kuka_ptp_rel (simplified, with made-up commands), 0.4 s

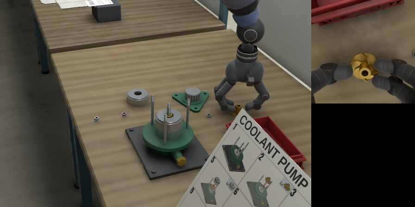R joints 8 102 -52 76 -48 21 -9, 361 -1034 16, 1 0 -100, 6 100 0, 31, tips 0 -28 159, 15 26 160, -15 26 160. Torso joints 745. Base. Camera -749 -729 752, 84 -3 -54, -3 -100 1

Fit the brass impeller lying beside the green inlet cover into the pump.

PTP_REL {A1 -0.05, A2 -0.12, A3 0.11, A4 -0.10, A5 -0.08, A6 -0.04, A7 -0.06}
GRIP(22.6)
SET_thumb({thumb_x 0.0, thumb_y 5.7, thumb_z 0.1})
SET_index({index_x 0.0, index_y -4.8, index_z -0.1})
SET_middle({middle_x 0.0, middle_y -4.8, middle_z -0.1})
